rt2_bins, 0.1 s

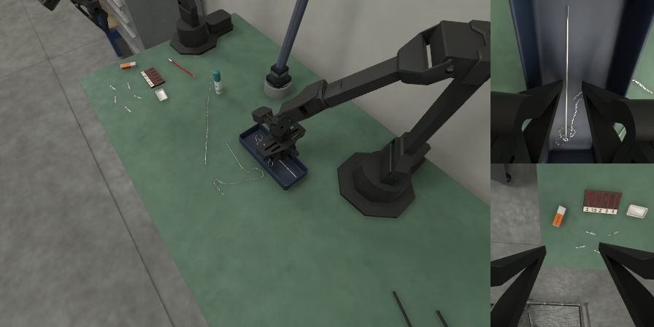R 395 -468 1019, -2 1 -100, -7 100 1, 66. L 222 230 837, 4 -1 -100, 100 -6 4, 24. Camera 539 483 1488, -31 -41 -86, -76 64 -3

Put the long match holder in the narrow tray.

0 128 128 128 128 128 128 0 130 126 138 127 127 128 164
